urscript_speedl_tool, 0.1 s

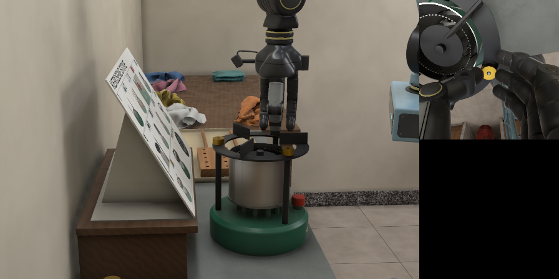R 149 332 1248, 0 100 0, 19 0 98, 16, tips 0 -20 175, 30 17 178, 0 19 178, -30 17 178. Base. Camera 1369, 0 29 96, 100 0 0

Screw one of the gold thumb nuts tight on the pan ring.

speedl(in_tool([-0.004, 0.001, -0.001, 0.00, 0.01, 1.69]), a=5)
rq_move(253)
set_thumb([0.000, 0.000, 0.000])
set_index([0.000, 0.000, 0.000])
set_middle([0.000, 0.000, 0.000])
set_ring([0.000, 0.000, 0.000])
set_base([0.000, 0.000, 0.00])
